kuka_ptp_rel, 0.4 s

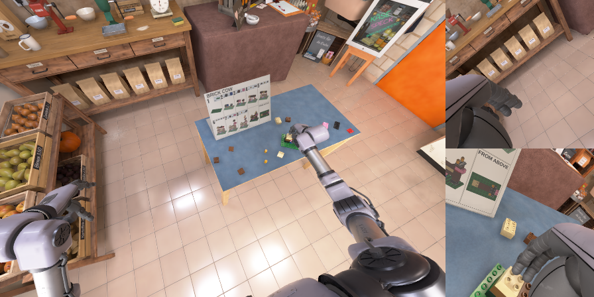R joints 4 39 82 22 -53 29, 493 -586 98, 2 0 -100, 88 -48 2, 42, tips 15 18 124, 23 75 126, 5 75 125, -11 40 66, -27 38 59. L joints 11 36 130 32 -97 22, 470 365 308, 0 0 -100, -100 0 0, 96, tips 15 12 123, 26 -105 124, 5 -106 125, -16 -106 122, -40 -102 103. Torso joints 528. Base. Head -23 62. Camera 219 -25 842, 43 -18 -88, -39 -92 0

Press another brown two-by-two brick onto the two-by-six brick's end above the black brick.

R: PTP_REL {A1 0.28, A2 -6.89, A3 6.66, A4 5.58, A5 -2.76, A6 -21.33}
R: GRIP(41.7)
